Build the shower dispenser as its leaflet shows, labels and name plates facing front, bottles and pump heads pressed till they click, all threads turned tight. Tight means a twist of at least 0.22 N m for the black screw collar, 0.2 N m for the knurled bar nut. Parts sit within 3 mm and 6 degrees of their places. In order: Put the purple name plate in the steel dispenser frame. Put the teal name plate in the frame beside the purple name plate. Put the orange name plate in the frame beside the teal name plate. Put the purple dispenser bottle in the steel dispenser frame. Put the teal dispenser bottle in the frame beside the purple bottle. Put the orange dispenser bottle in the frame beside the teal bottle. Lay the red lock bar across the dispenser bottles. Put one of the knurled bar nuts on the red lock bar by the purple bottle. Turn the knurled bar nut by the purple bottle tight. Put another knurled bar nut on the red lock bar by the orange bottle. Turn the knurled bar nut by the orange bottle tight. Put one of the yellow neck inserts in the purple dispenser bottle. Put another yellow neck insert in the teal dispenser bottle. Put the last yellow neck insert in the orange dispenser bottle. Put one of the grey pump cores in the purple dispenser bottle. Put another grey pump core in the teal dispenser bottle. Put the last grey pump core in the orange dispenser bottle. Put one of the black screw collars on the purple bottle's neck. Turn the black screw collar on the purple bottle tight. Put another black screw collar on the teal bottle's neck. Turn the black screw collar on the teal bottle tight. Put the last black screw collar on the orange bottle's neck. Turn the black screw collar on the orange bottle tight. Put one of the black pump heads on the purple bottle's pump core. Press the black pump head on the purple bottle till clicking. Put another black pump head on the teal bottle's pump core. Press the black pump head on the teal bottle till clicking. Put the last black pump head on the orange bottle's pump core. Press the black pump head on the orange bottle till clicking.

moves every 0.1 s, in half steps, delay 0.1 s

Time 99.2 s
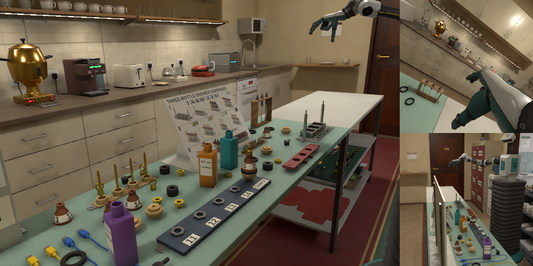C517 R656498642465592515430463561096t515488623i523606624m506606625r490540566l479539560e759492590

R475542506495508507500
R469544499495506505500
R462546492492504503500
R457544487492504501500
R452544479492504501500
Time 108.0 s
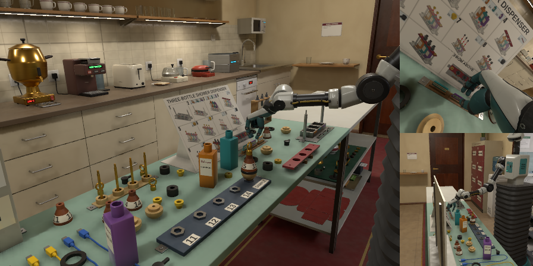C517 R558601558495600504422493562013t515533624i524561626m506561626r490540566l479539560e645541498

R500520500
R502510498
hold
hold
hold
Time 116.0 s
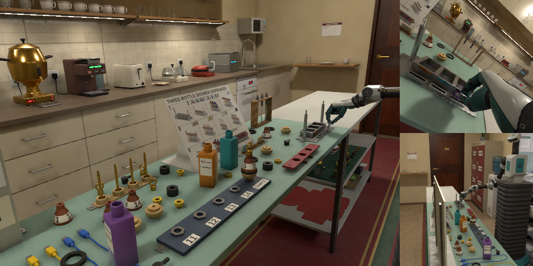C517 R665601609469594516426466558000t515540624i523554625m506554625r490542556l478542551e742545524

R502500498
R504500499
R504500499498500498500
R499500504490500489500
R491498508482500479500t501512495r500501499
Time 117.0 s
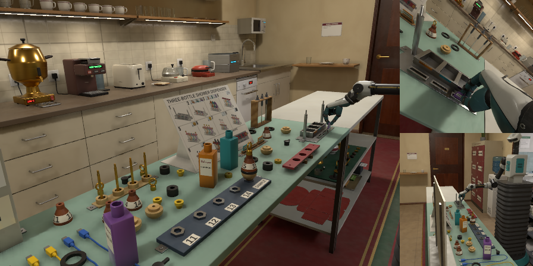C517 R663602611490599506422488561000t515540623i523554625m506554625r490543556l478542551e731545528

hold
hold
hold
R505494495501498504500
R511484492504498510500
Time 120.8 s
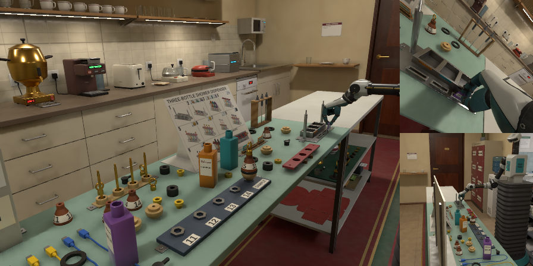C517 R664602610492599507423489563000t515540623i523554625m506554625r490543556l478542551e731545527

R511484492509498521500
R507486493513498528500
R507492493513498532500
R507494493513500530500
R505496495509500519500
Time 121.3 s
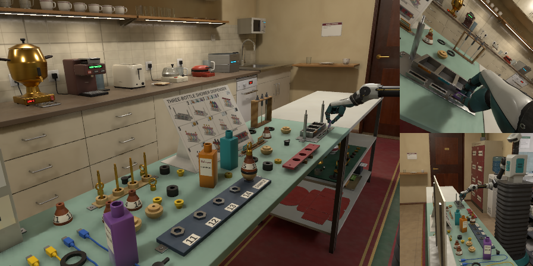C517 R665600609471594516427467560000t515540623i523554625m506554625r490543556l478542551e742546524

R502496498505500507500t502512496
R498496498
hold
hold
hold
hold
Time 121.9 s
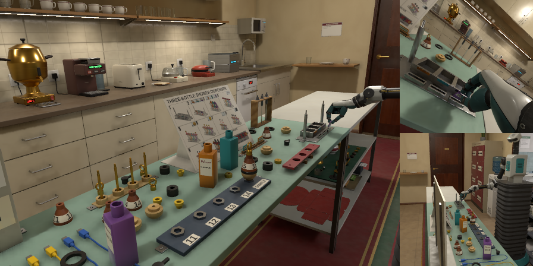C517 R665600609468593518428464559000t515540624i523554625m506554625r490543556l478542551e744546523

hold
R498500498500500502500
R494504499
R496506499500500502500
R498506498
R502504498
R501502496
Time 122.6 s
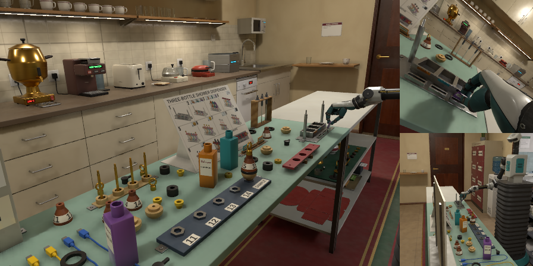C517 R664602609467593518429463559000t515540624i523554625m506554625r490543556l478542551e742546523

R504500497
R504500499500500498500
R499498504492500487500
R491498508482500477500
R487496506484502474500
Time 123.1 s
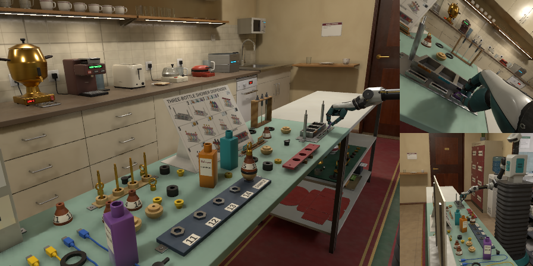C517 R665602610471595515427468561000t515539624i523554625m506554625r490543556l478542551e740545525

R488498502490502475500
R488500500494500477500
R488498500494500479500
R494498499498500486500
hold
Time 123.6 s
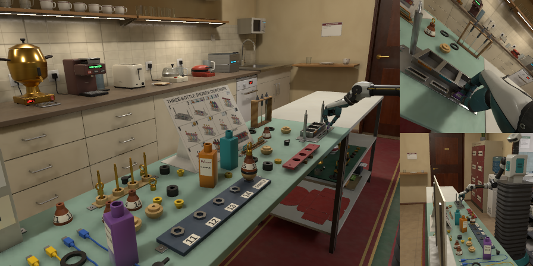C517 R663603610491599507423489563000t515539624i523554625m506554625r490543556l478542551e730545527

hold
R500496498
hold
R498498498
R498502498
R498504498
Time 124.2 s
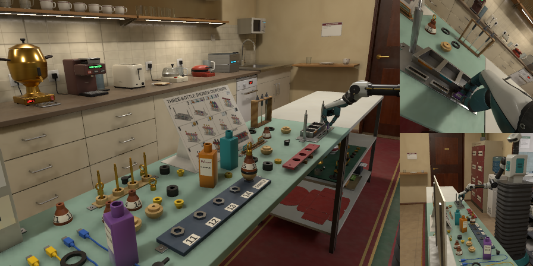C517 R663604610492599507423489563000t515539624i523554625m506554625r490543556l478542551e730545527

R498504498
R498502498
hold
hold
hold
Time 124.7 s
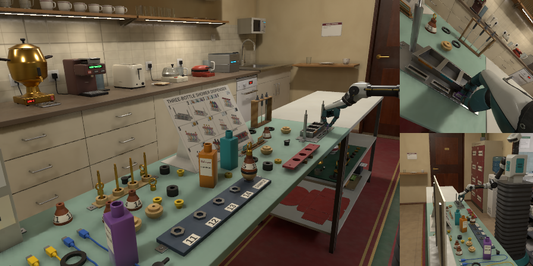C517 R662605611492599507423489563000t515539624i523554625m506554625r490543556l478542551e729545527

Rt501506498i500496499m500497499
Rt501500500i500499500m500499500
Rt500498500i500502500m500502500
Rt500496500i500504500m500504500
Rt500496500i500505500m500505500
Rt500497500i500505500m500504500r500500501l500500501
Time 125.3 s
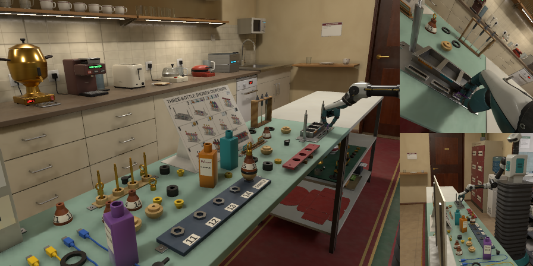C517 R662605611492599507423489563005t515536624i524557625m506557625r490543556l478542551e729545527

Rt500498500m500503500r500499504l500498504
Ri500502500r500499503l500499503
R500484498m500502500
R500466498r500500502l501500502
R488444502r500500503
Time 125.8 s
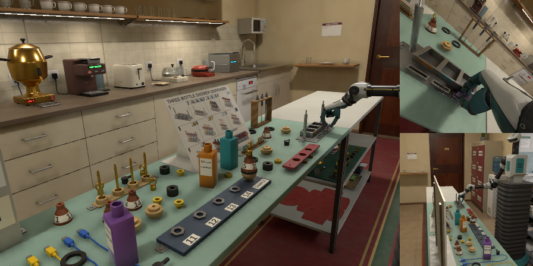C517 R662603610492599507423489563012t515534624i524561625m506561625r490542559l478541554e730545527

R469432507t500499500r500500503l500500502
R440428516r500500503l500500502
R416438522
R407446525r500500502l500500502
R410452523r500500502
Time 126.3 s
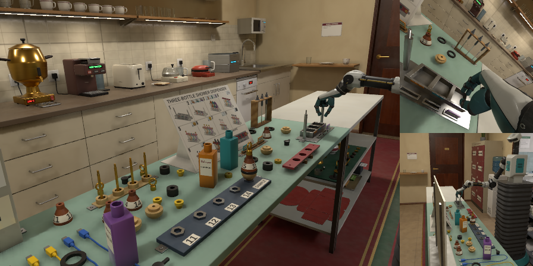C517 R650589614492599507423489563013t515533624i524561625m506561625r490542563l478540557e716542532

R424458518
R441466514r500499501l501499501
R461476508r500499501
R482486503
Rl500499501
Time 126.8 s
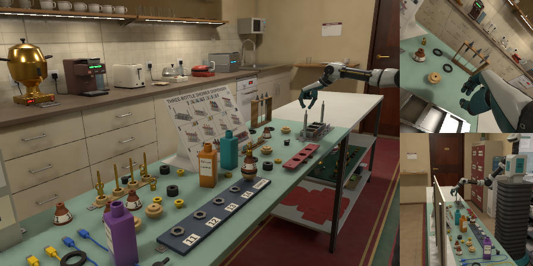C517 R634581618492599507423490563013t515533624i524561625m506561625r490541566l479540559e703536535

hold
hold
hold
hold
B503507507
B508520518
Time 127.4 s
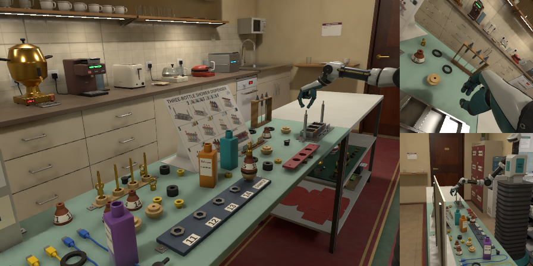C517 R633581618492599507423489562013t515533624i524561625m506561625r490540566l478539560e701536535

R495496495 B513534530
B518546540
B521554547
B522557549
B521556549
